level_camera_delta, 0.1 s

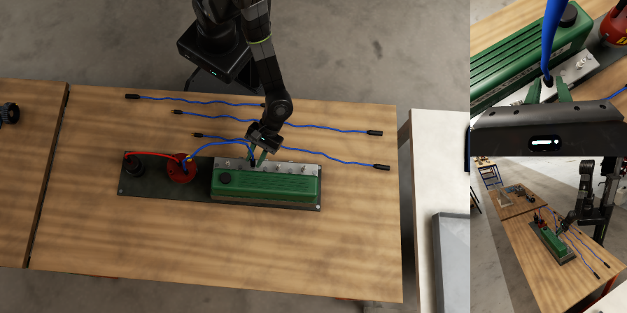R 15 1314 426, -34 78 -52, -84 0 55, 28. Base. Camera 1434, -3 95 32, 100 4 0

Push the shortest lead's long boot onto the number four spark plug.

R508495512 B500500500
